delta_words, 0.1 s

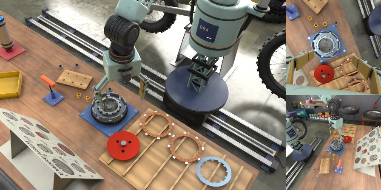R -37 844 713, 0 100 -1, 94 1 33, 161. Base. Camera 960, 4 75 66, 100 -6 0

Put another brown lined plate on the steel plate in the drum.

R right 53 down 17 near 17 tipaway 1 ccw 11 close 1 B500500500
